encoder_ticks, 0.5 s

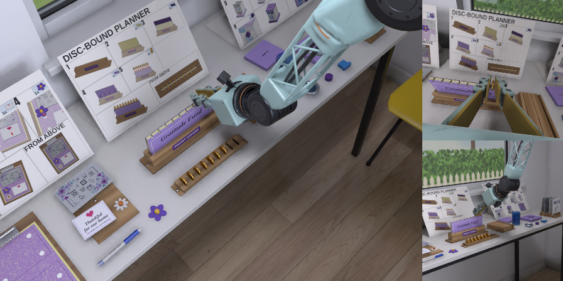R joints -10 61 96 17 -33 -8, 1107 127 150, 82 -2 -58, -2 -100 0, 13. Torso joints 242. Camera 374 698 1186, 46 -37 -80, -69 -72 -6
1940,2745,3144,2238,1673,1958,13,242

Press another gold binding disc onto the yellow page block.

1934,2730,3193,2231,1644,1974,13,242
